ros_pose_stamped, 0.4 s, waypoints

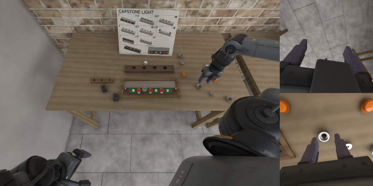R 133 -637 910, 0 -1 -100, -79 -62 0, 41. L 340 120 1077, 0 0 -100, 20 -98 0, 94. Base. Head -52 63. Camera 199 -50 1567, 28 -36 -89, -79 -62 0
right_pose: {position: {x: 0.1333, y: -0.6371, z: 0.9105}, orientation: {x: 0.899, y: -0.438, z: 0.001, w: 0.003}}
right_gripper: {position: 0.0409}
left_pose: {position: {x: 0.3400, y: 0.1205, z: 1.0770}, orientation: {x: 0.995, y: 0.098, z: -0.001, w: 0.001}}
left_gripper: {position: 0.0940}
base: {forward: 0.0000, left: 0.0000, turn_left: 0.000}
head: {pan: -0.906, tilt: 1.100}

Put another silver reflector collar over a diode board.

right_pose: {position: {x: 0.1344, y: -0.6248, z: 0.8639}, orientation: {x: 0.898, y: -0.441, z: -0.001, w: 0.005}}
right_gripper: {position: 0.0428}
left_pose: {position: {x: 0.3400, y: 0.1206, z: 1.0770}, orientation: {x: 0.995, y: 0.098, z: -0.001, w: 0.001}}
base: {forward: 0.0002, left: 0.0001, turn_left: 0.000}
head: {pan: -0.904, tilt: 1.100}
